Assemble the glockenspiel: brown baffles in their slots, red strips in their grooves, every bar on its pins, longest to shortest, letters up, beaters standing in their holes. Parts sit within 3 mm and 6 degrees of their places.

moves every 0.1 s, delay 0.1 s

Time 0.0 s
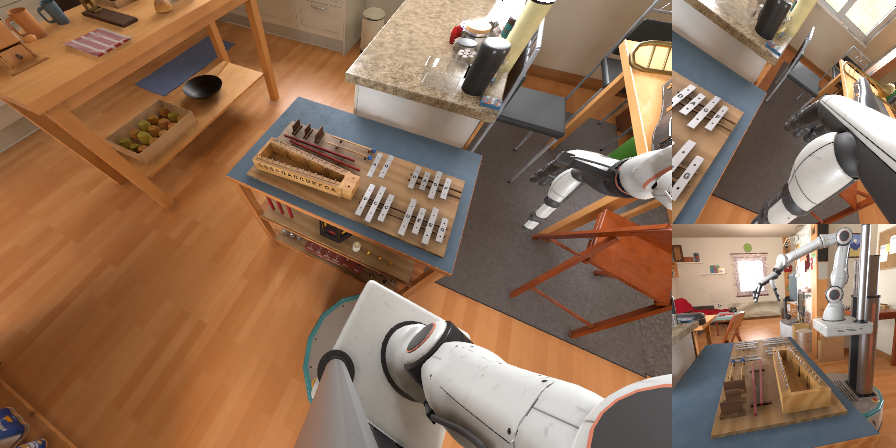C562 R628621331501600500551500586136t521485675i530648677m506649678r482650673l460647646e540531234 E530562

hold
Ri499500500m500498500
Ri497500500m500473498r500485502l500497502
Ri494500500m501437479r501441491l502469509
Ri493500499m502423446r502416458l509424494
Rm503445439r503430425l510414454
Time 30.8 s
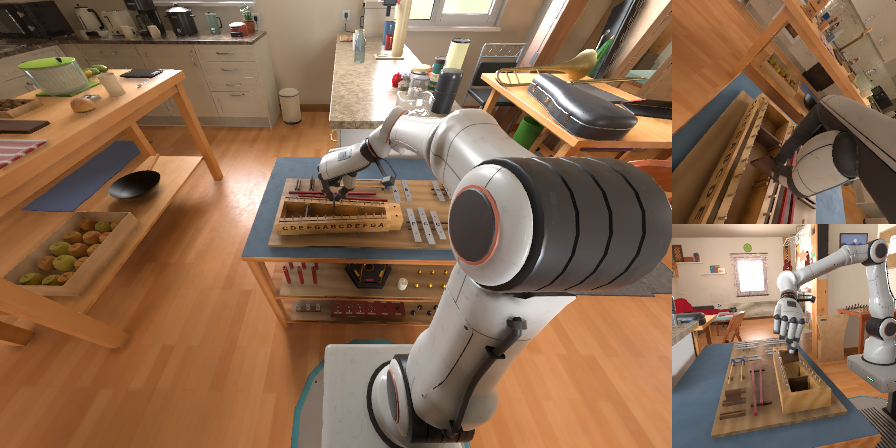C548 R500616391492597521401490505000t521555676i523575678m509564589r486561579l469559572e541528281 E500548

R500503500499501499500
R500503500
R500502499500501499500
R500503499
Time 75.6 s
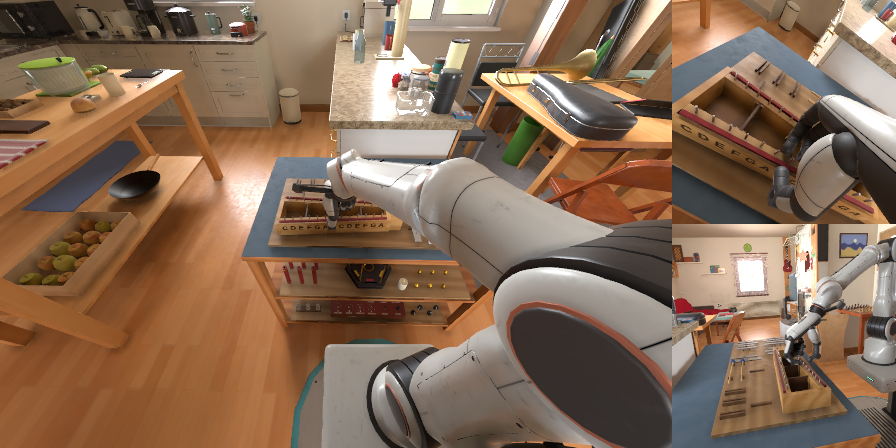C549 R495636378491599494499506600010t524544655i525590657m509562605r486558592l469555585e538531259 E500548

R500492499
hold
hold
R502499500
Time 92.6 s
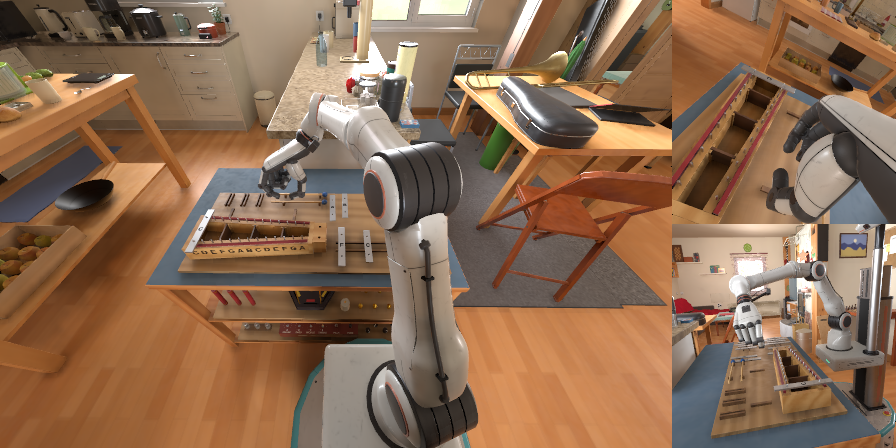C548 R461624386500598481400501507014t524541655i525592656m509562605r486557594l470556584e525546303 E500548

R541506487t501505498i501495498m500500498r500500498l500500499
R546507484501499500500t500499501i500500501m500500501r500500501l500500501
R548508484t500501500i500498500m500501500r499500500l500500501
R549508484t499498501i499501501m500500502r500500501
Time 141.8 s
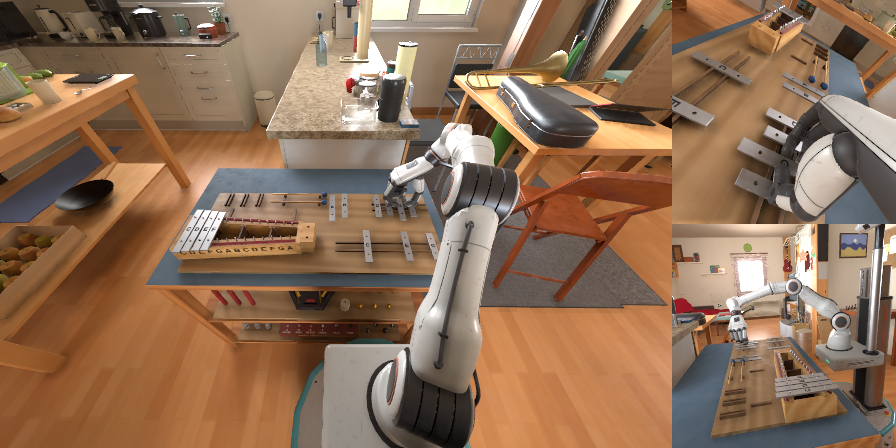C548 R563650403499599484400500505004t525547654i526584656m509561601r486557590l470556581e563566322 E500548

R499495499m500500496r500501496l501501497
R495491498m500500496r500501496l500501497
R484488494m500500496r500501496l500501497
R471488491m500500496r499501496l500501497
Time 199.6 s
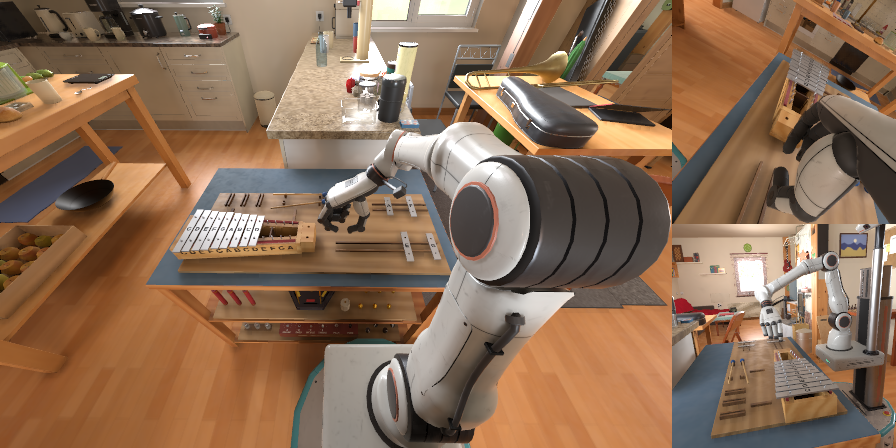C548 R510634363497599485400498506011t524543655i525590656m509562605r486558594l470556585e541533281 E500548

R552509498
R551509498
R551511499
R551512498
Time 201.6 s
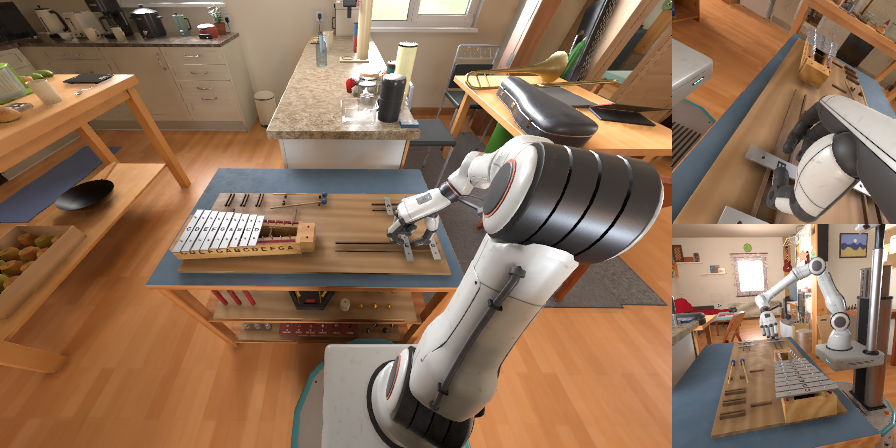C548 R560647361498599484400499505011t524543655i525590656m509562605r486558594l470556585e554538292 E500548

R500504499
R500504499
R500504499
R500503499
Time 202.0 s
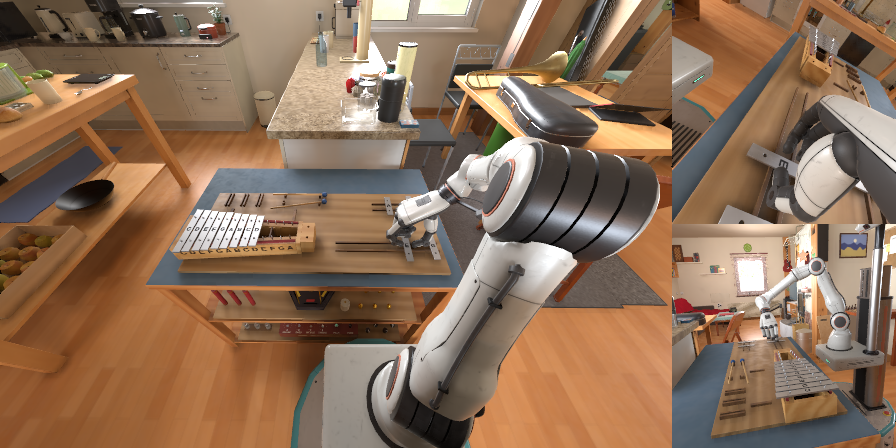C548 R560649360498599484400499505011t524543655i525590656m509562605r486558594l470556585e555538292 E500548

hold
hold
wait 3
R499499500
hold
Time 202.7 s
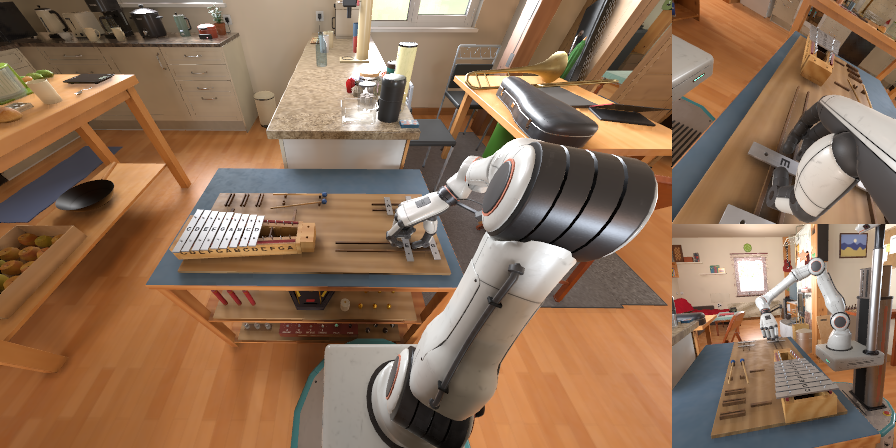C548 R560650360498599484400499505011t524543655i525590656m509562605r486558594l470556585e555538293 E500548

hold
R500500499
hold
Rt500502500i500498501
Rt500505500i500496501
Ri500495500
Rt500504500i500494500
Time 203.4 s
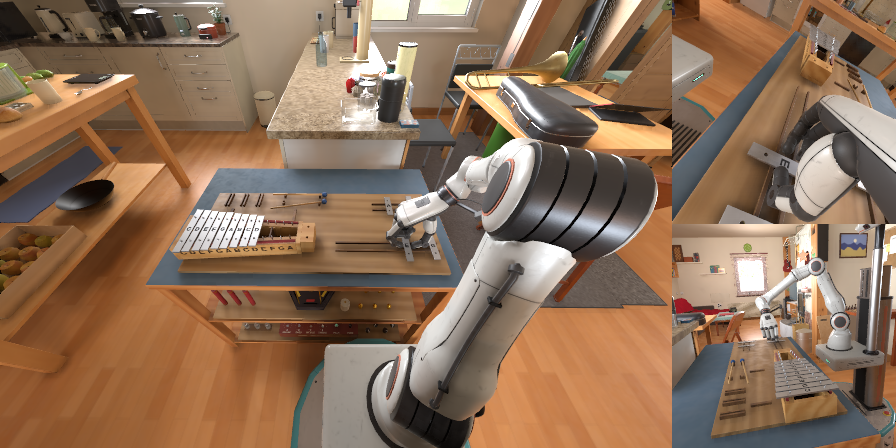C548 R559650360498599484400499505009t524545655i525589657m509562605r486558594l470556585e555538293 E500548

Ri501494500
Rt500498500i500498500
Rt500502498i501496497m500500499r500500499l501500499
Rt501507496i501493495m500500495r500500496l501500496
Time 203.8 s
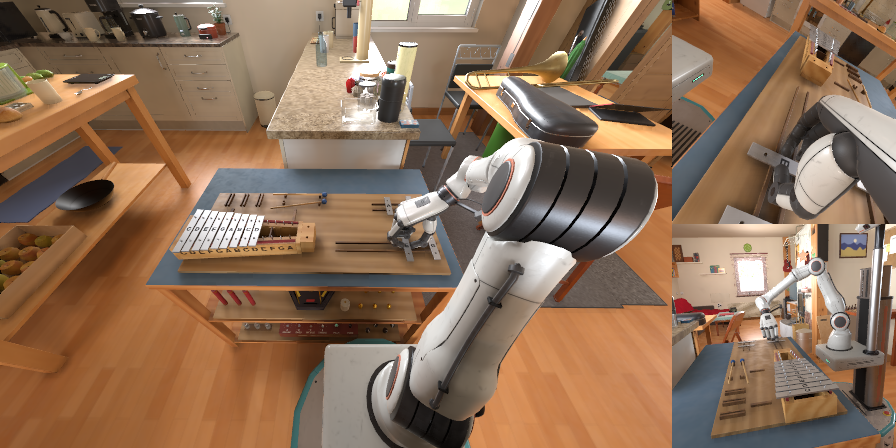C548 R559649361498599484400499505005t524547655i525584658m509562605r486558594l470556585e555538293 E500548

Rt501511495i502490494
Rm500500495r500500496l501501496
Rt501512495i502489495m500500496r500500496l501501496
R499495499m500500496r500500496
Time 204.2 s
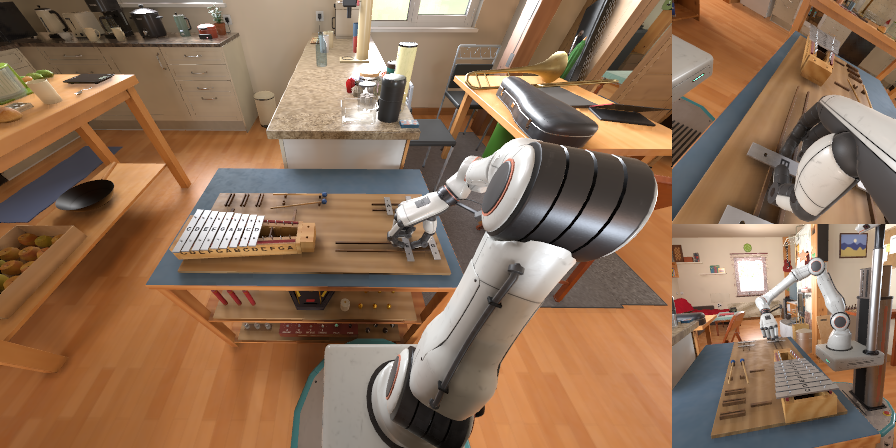C548 R559650360498599484400499505005t525547655i526584656m509562600r486557590l470556581e555538293 E500548

R497491500m500500496r499501496l500501497
R487489500m500500496r499501496l500501497
R475488500m500500496r500501496l500501497
R462486501m500500496r500501496l500501497
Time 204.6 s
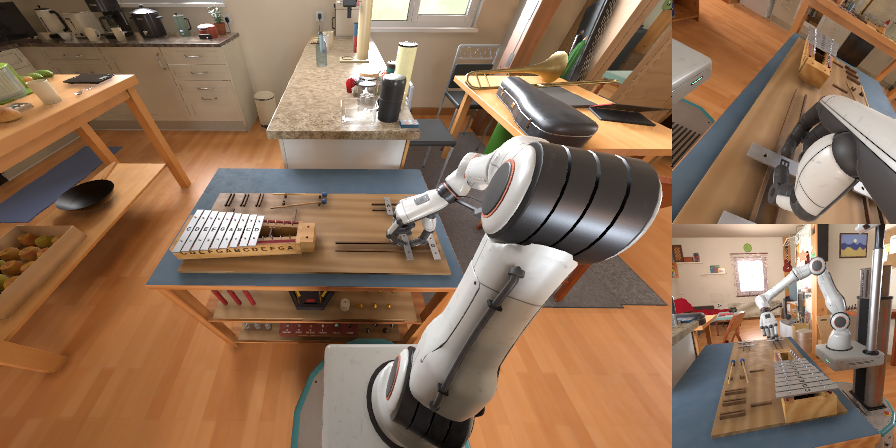C548 R557647361498599484400499505005t524547655i526584657m509562595r486558585l470558576e553537291 E500548

R454485502
R450486501m500501497r499502498l500501498
R449486501
R448486501
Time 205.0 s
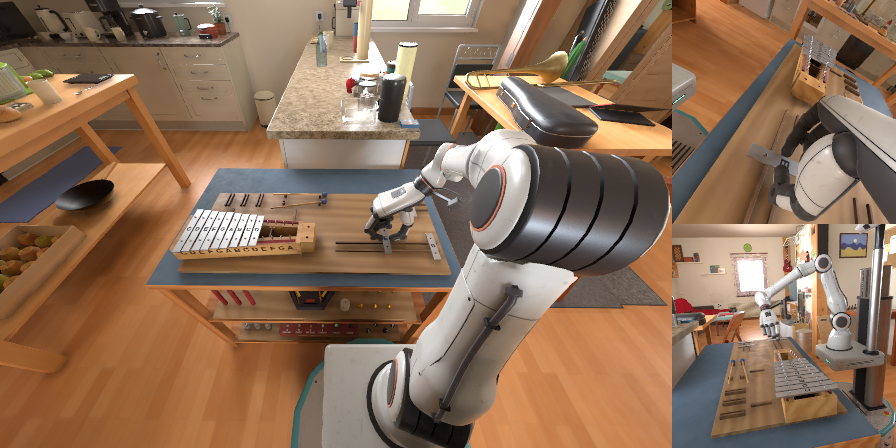C548 R538641362499599484400500505005t524547655i526584657m509562590r486559581l469559573e547535286 E500548

R448485502m500501499r500502499
R449485502
R449486502
R449486502
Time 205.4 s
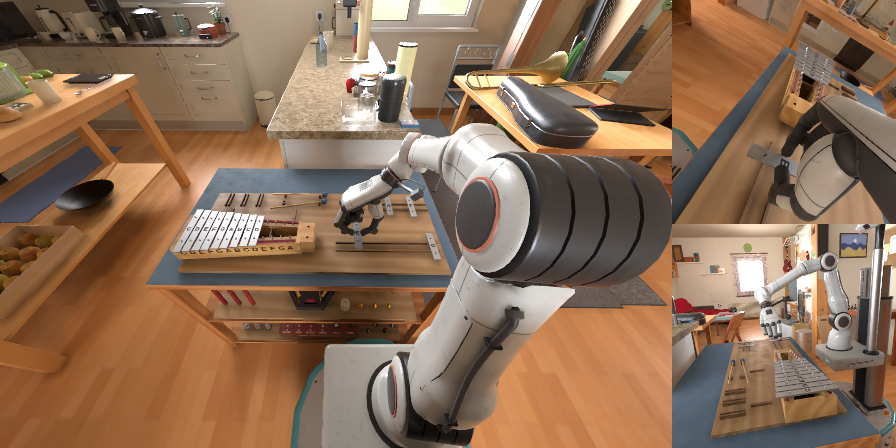C548 R515635363500599484400500504006t524547655i526584657m509564589r486561580l469559573e541533282 E500548

R449486502
R448485502
R448485502
R448487502
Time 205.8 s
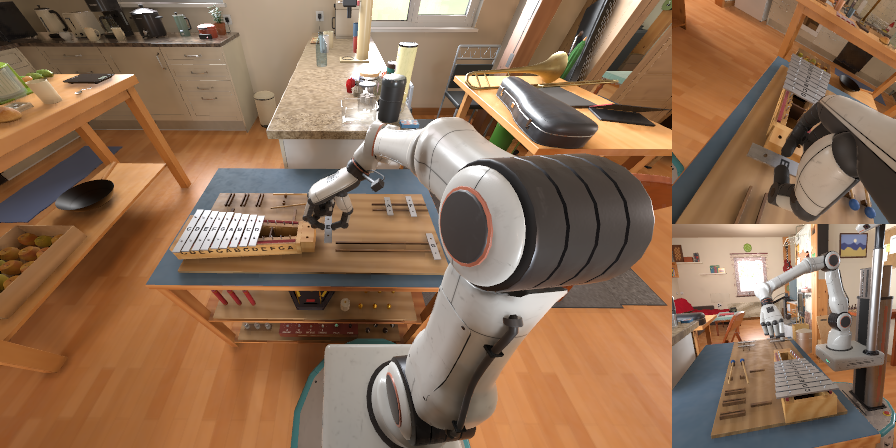C548 R492629364500599484400500504006t524547655i526584657m509564589r486561580l469559572e537533281 E500548

R448490502
R447495502
R448499502
R450504502
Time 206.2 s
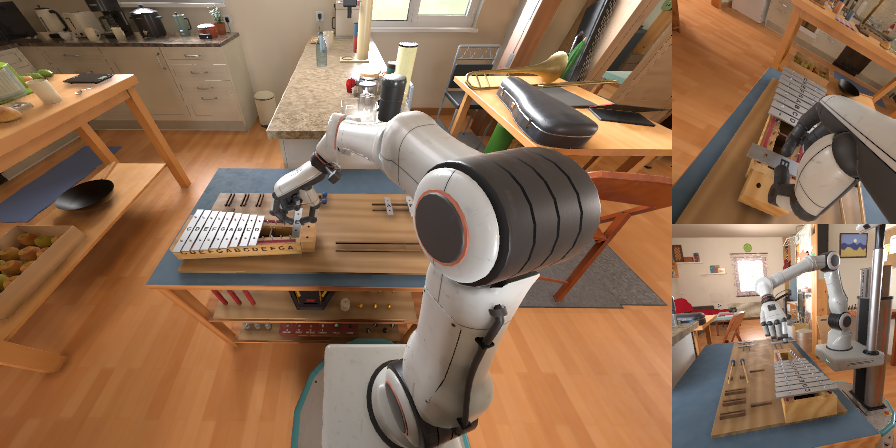C548 R469625365500599484400500504006t524547655i526584657m509564589r486561580l469559572e532534285 E500548

R454508502
R468510501
R481509501
R492505501
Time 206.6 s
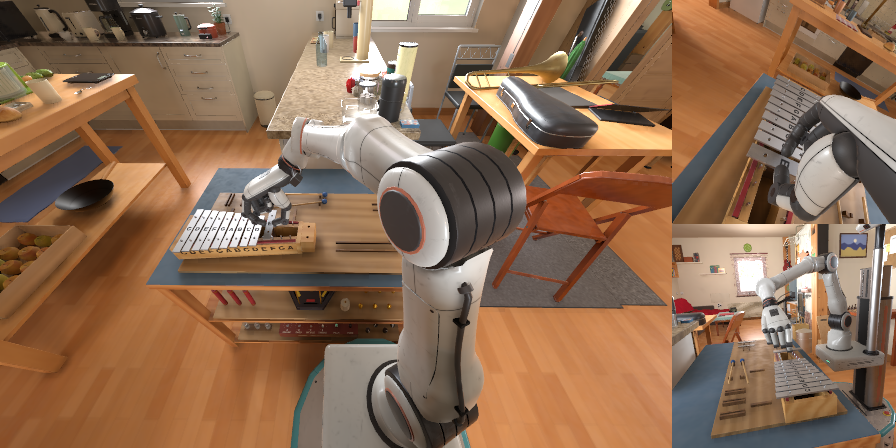C548 R450628366500599484400500504006t524547655i526584657m509564588r486561580l469559572e526537290 E500548

R499501500500500501500
R501499499500500501500
R501499500
hold
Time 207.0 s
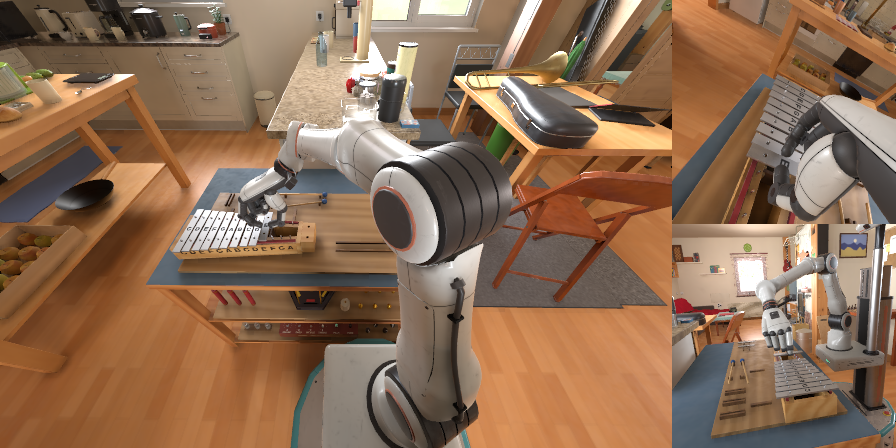C548 R447630366499599484400499504006t524547655i526584657m509564588r486561580l469559572e525538291 E500548

R499500500500501500500
R498501500
R497502500500501500500
R497502500500502500500
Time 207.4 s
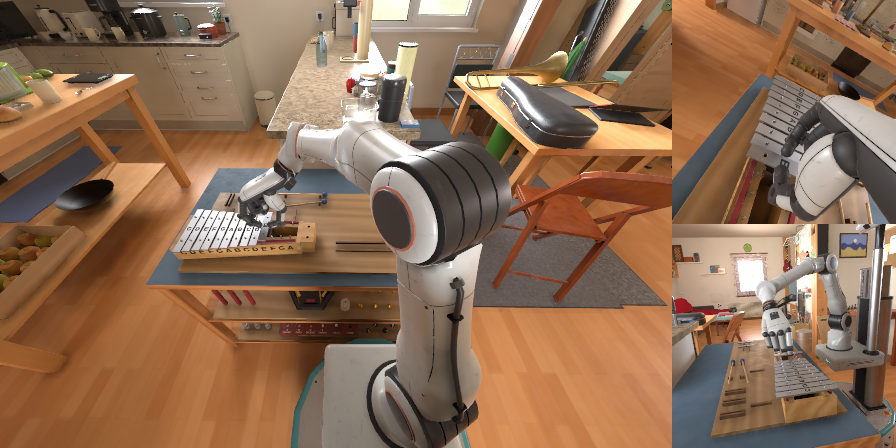C548 R447630366498599484400499505006t524547655i526584657m509564588r486561580l469559572e525538292 E500548

R498502499
R500502499
R501503499
R501504499
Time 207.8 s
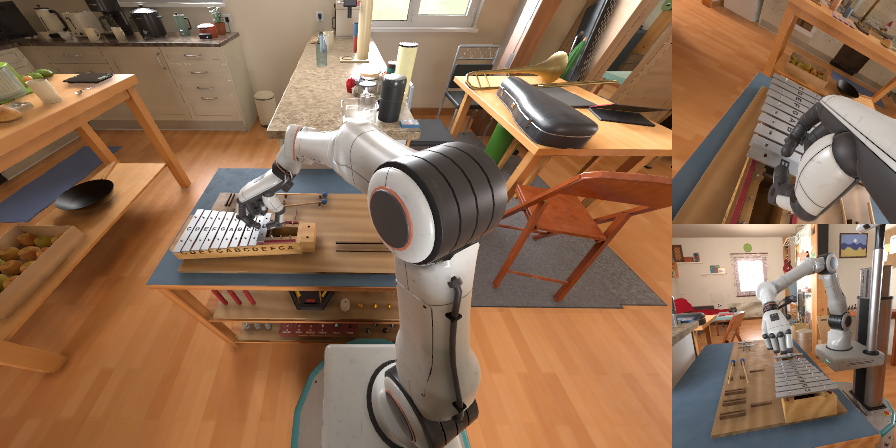C548 R445632366498599483400500507006t524547655i526584657m509564588r486561580l469559572e524538292 E500548

R501504499
R501504500
R501504500
R501504499t502513494i502490496
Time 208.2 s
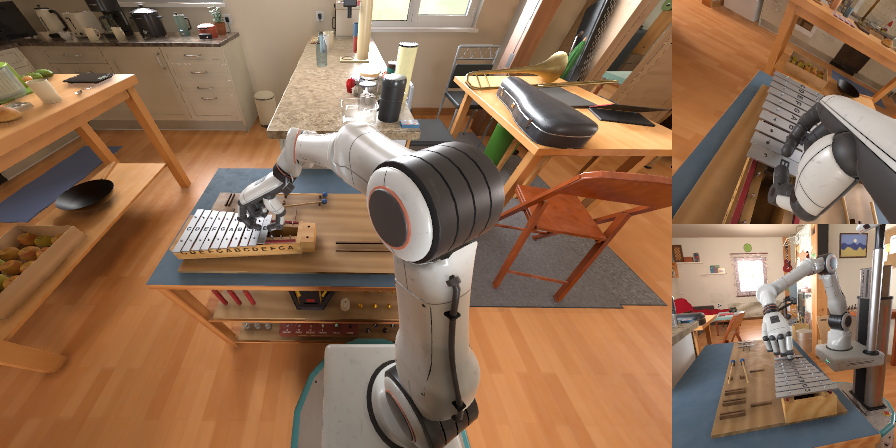C548 R445634366498599484400499507006t524547655i526584657m509564588r486561580l469559572e524538293 E500548

hold
R501499499
hold
hold
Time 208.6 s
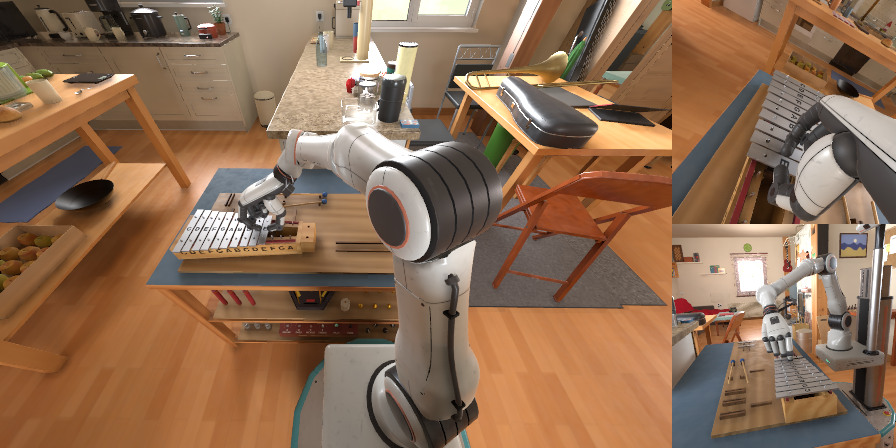C548 R445635367498599484400499507006t525547655i526584657m509564588r486561580l469559572e524538293 E500548

hold
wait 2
R501499499500500499500t501506497i501495498
Rt499500500i500499500
Rt500499500i500501500
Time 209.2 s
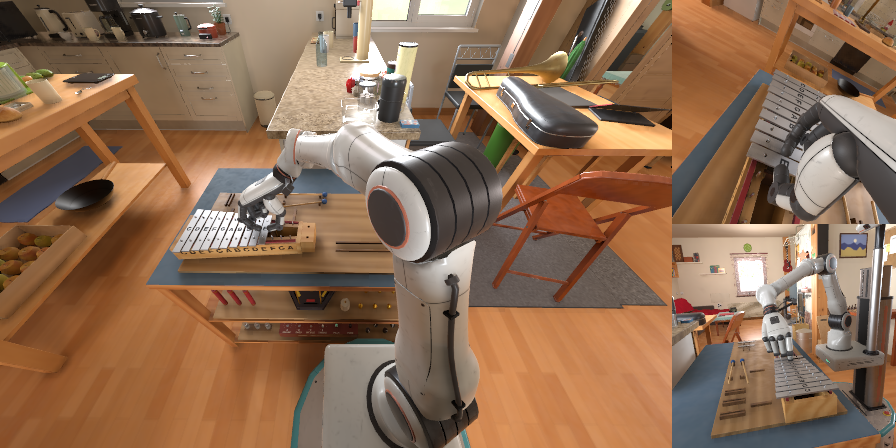C548 R445634366499599483400500507006t525547655i526584657m509564588r486561580l469559572e524538293 E500548

Rt500498500i500502500
Rt500497500i499503500
Rt500496500i499504500
Ri499505500
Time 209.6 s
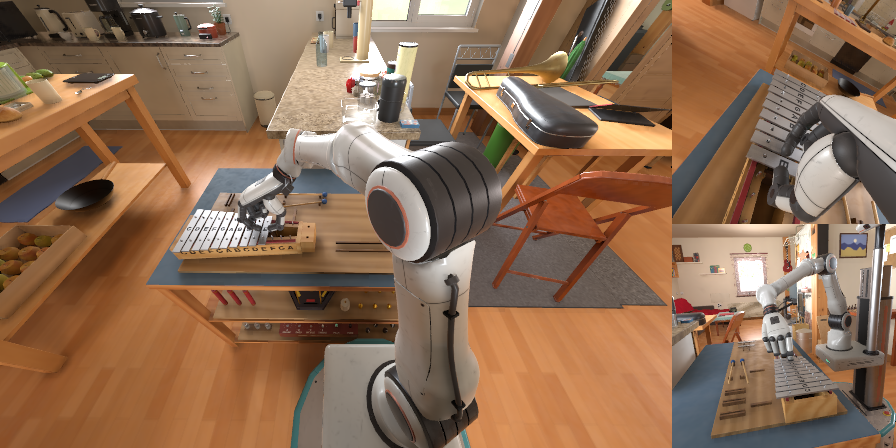C548 R446634366499599483400500507009t525544655i526585657m509564588r486561580l469559572e524538293 E500548

Rt500499500i500505500
hold
Ri500502501
R501497499
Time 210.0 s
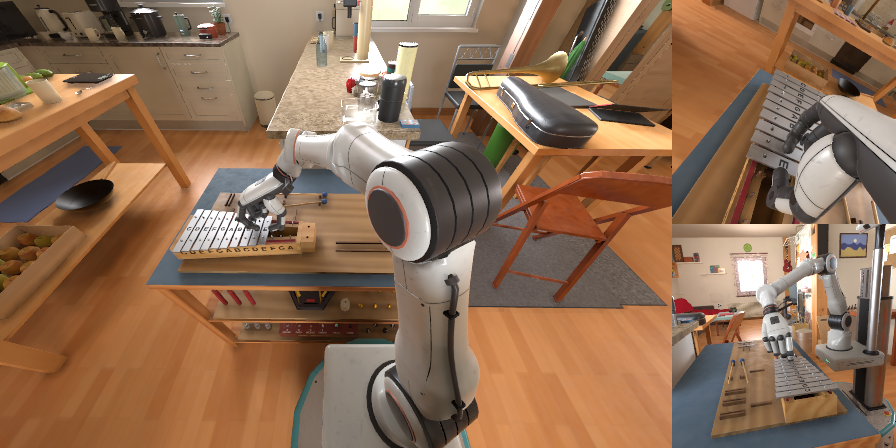C548 R446634366499599483400500507013t525543655i526590656m509564588r486561580l469559572e524538293 E500548

R501494499
R506489501m500499503r500499502l500499502
R516486505i500499500m500499508r500500505l499499504
R529487509i499499499m500499508r501497508l500498504
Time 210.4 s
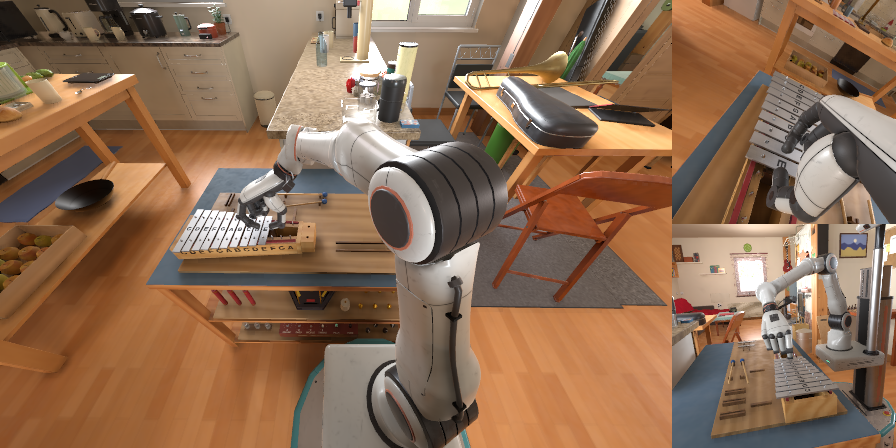C548 R447631367499599484400500507013t524543655i525591657m509563590r486561581l469559574e524538292 E500548

R541491513t500501499m500500509r500499504l501498508
R548495515m500500508r500496506
R550498516499499500500m500499507r500497505l500500504
R551500516r500498505l501500502
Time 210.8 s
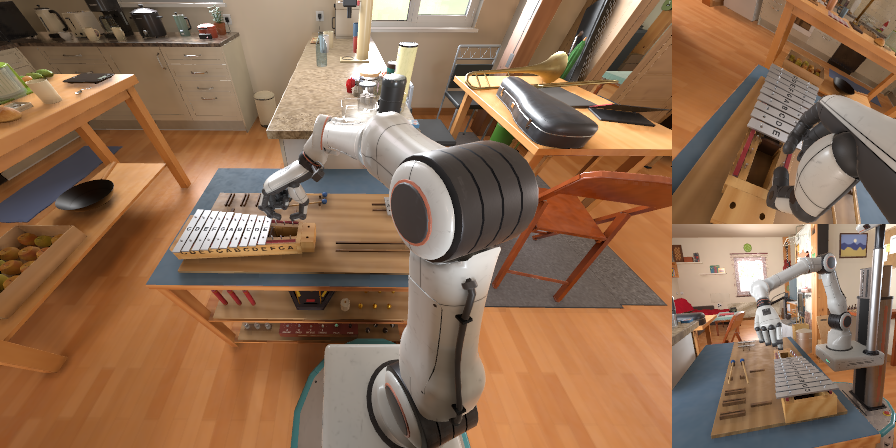C548 R465628373498599484400499507011t525544654i525590656m509562602r486557589l469556582e529537291 E500548

R551502516m500500502l501500502
R551503517500500499500i500499500r499501502
R551505517l500499501
R551506516500499499500l500499501
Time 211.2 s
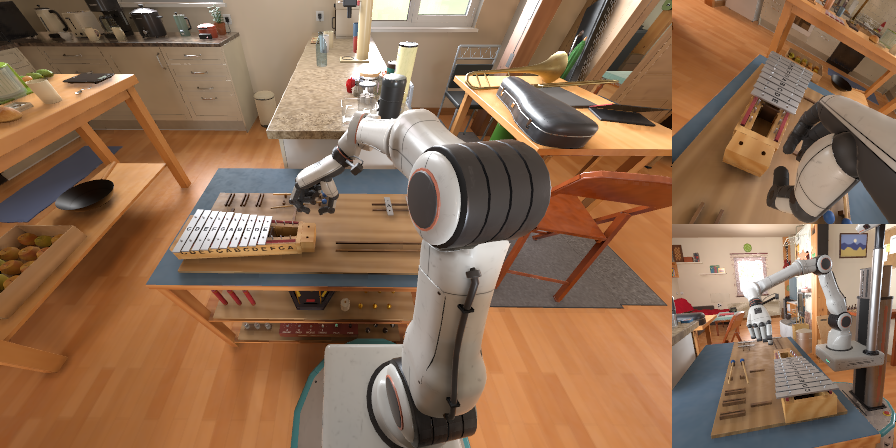C548 R487629380498599484400499507011t525544654i525590657m509562605r486557593l470556584e535538295 E500548

R550507516
R550507516
R550507516
R550507516
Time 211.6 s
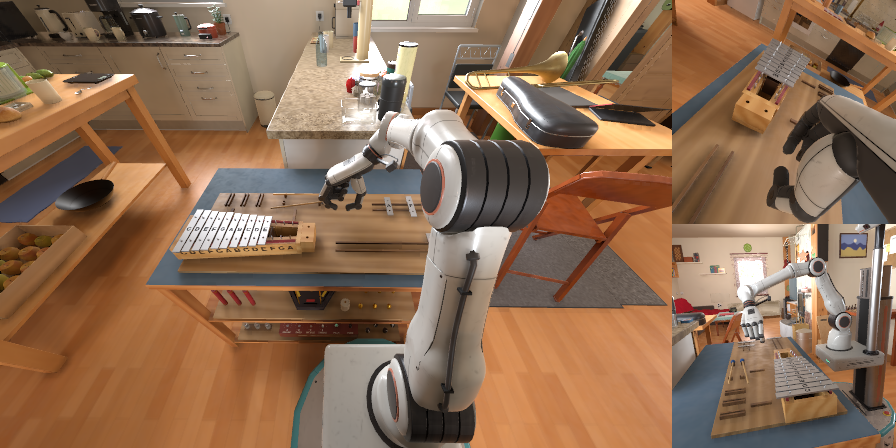C548 R509632387497599484400498506011t525544654i525590657m509562605r486557593l469555585e540540301 E500548

R550507516500499499500
R550507516
R550507516
R550508515
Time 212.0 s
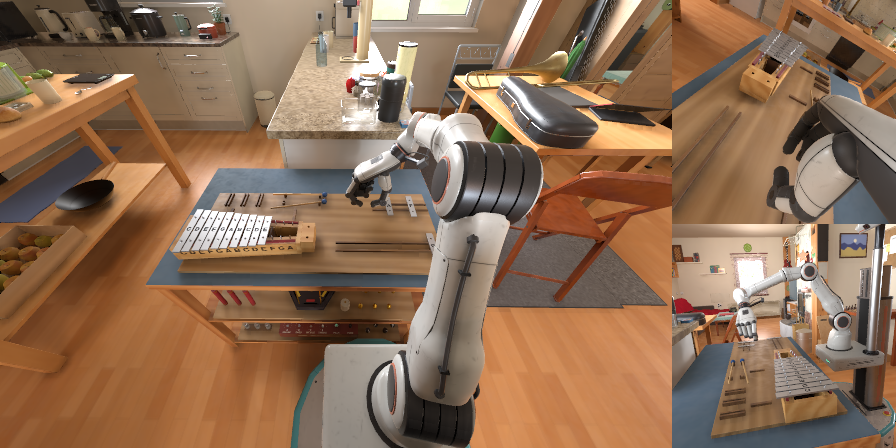C548 R531635394498599484400498505011t525544654i525590657m509562605r486557593l469555585e547545309 E500548

R550509516
R549510516
R549511516500499499500
R547512515
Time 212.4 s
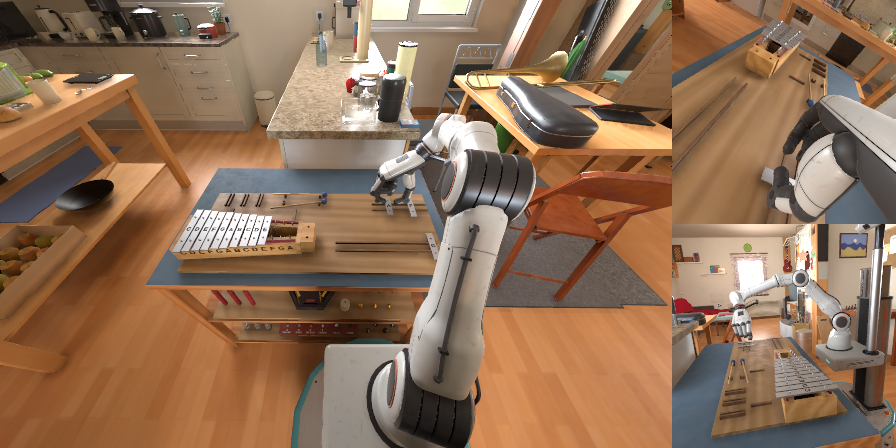C548 R553640397498599484400498506011t525544654i525590657m509562605r486557593l469555585e556554313 E500548

R545512514
R537510512
R526507509
R515504505
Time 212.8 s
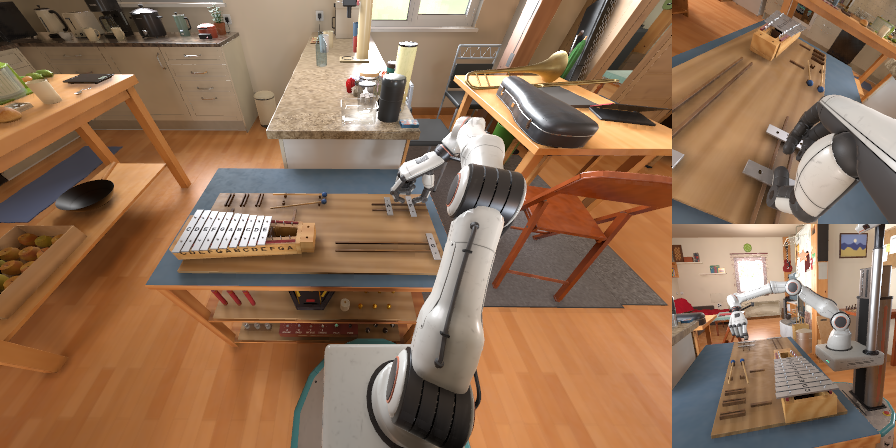C548 R571645403497599484400498505011t525544654i525590657m509562605r486557593l469555585e566566321 E500548

hold
hold
hold
R500500499
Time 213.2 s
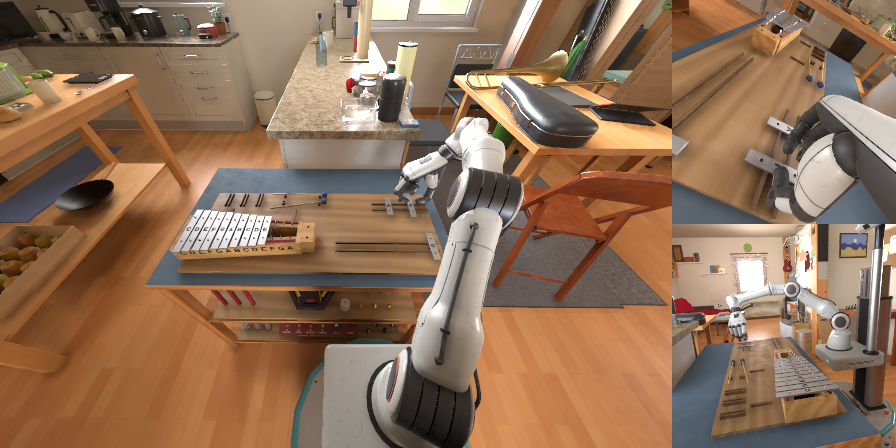C548 R573645403498599484400499505011t525544654i525590657m509562605r486557593l469555585e568570323 E500548

hold
R500501498
R501502497
R501503498
R501503498
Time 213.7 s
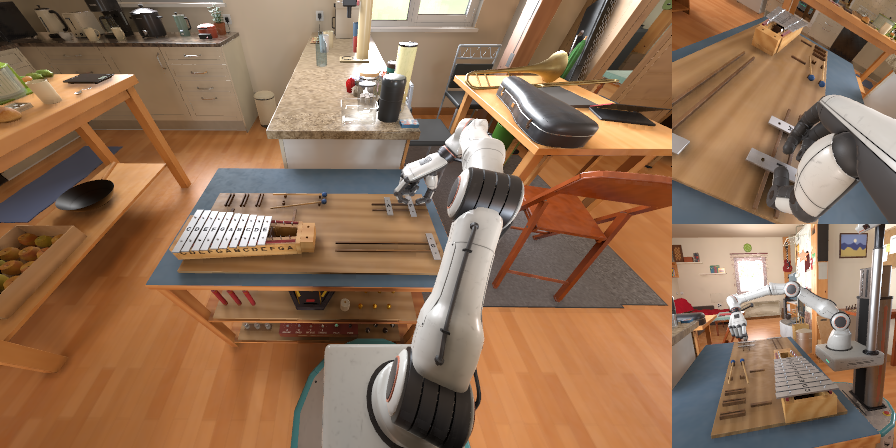C548 R574646403499599484400499505011t525544654i525590657m509562605r486557593l469555585e568569323 E500548

R500504498
R500503499
R500504500
R500504499
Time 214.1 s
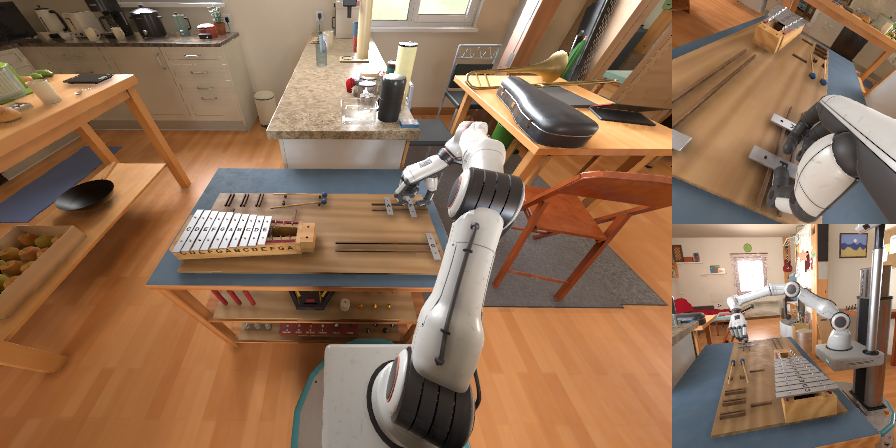C548 R574648403498599484400499505011t525544654i525590657m509562605r486557593l469555585e568569323 E500548

R499504499
R500503499
R500502499
hold
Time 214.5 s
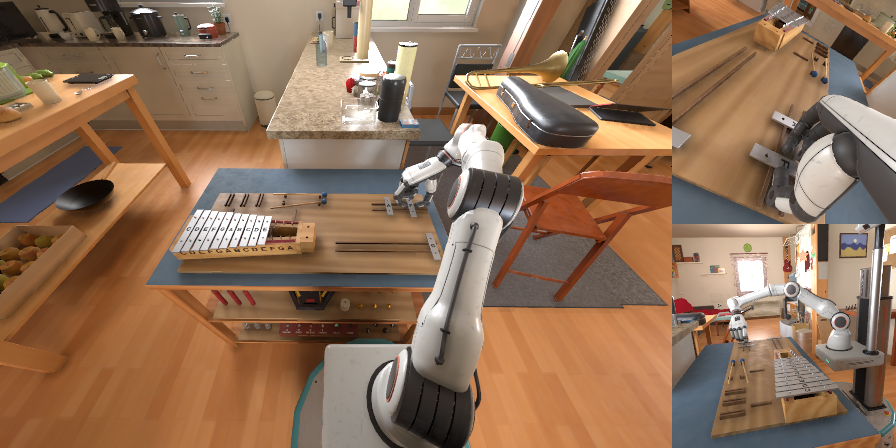C548 R574650403499599484400499505011t525544654i525590657m509562605r486557593l469555585e568570323 E500548

hold
hold
Rt500504500i501495500
hold
Rt500504500i501495500
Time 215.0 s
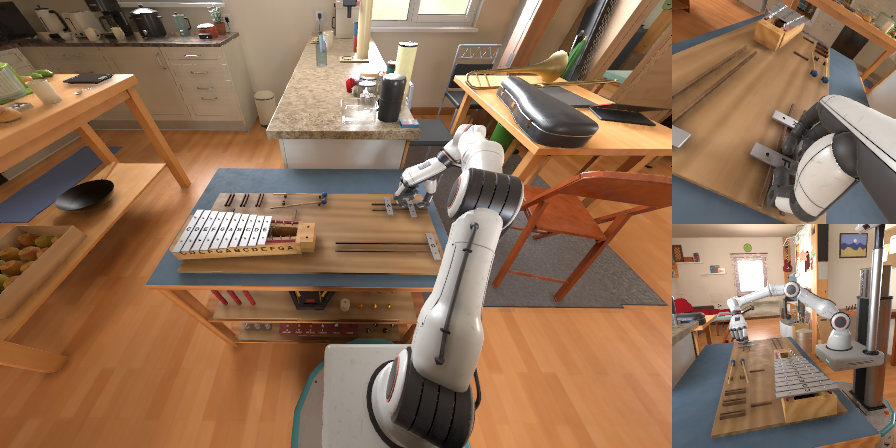C548 R574650403499599484400499505008t525546654i525587657m509562605r486557593l469555585e568570323 E500548

Rt500503500i500495500
Rt500499500i500498499
Rt501504498i501495497m500500498r500501497l501500498
Rt501508496i502491495m500499495r500500496l501501496
Rt501510495i502491495r500500496
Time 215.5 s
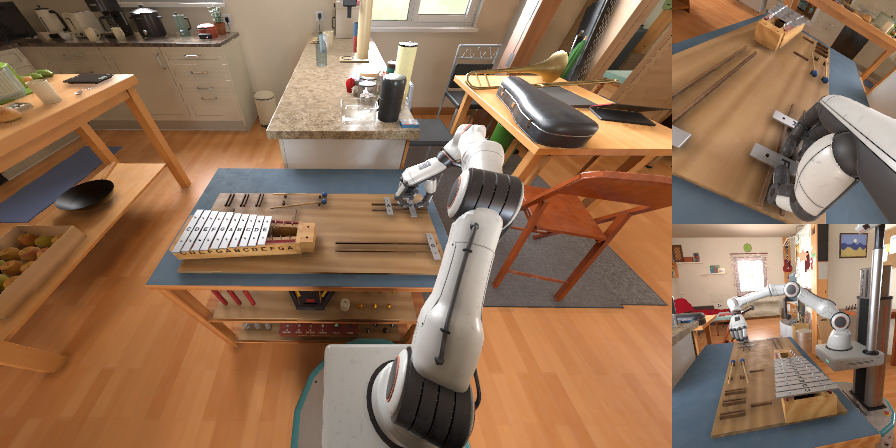C548 R574650403499599484400499505005t525547654i526584656m509562604r486557592l470556583e568570323 E500548

Rt501512495i502489495m500500495r500500496l501501496
Rm500500495r500501496l501501497
R499497499r500501496l501501497
R498493499m500500496r500501496l500501497
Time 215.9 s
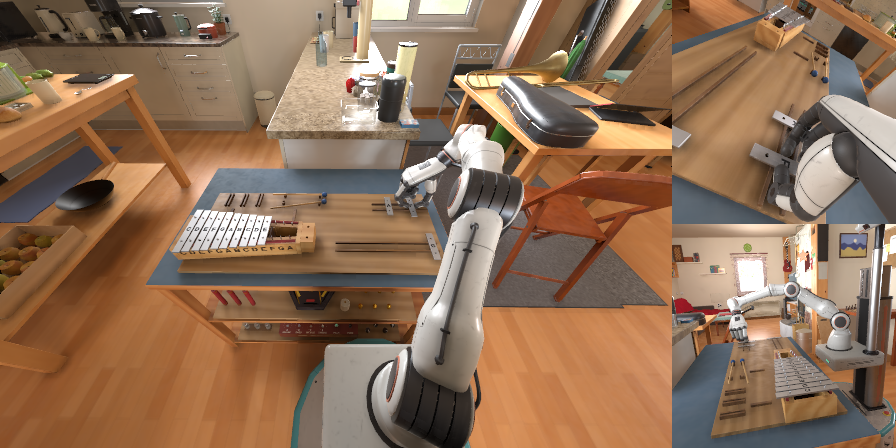C548 R574650403499599484400499505005t525547655i526584657m509562597r486558587l470557579e568570323 E500548

R492489496m500500496r500501496l500501497
R481487492
R467487488m500501496r500501496l500501497
R456487485
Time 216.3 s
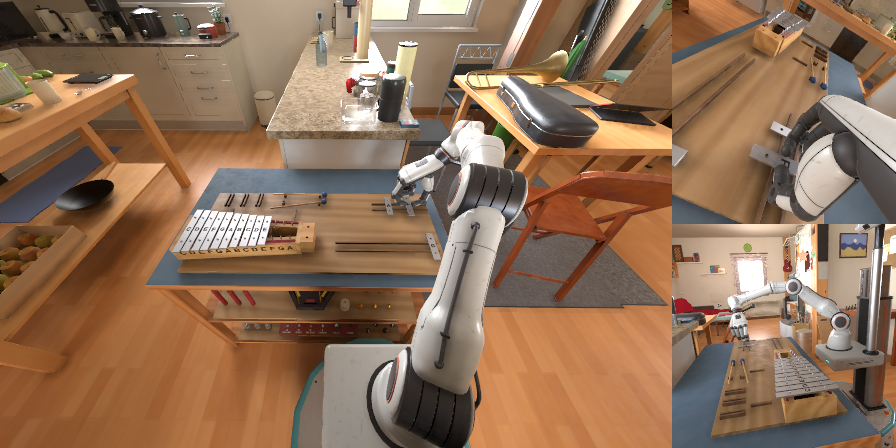C548 R568646400499599484400499505004t525547655i526584657m509562592r486558583l469558575e566566321 E500548

R452486483
R450486481i501489495m500502499r499502499l500500499
R451486481
R450486482
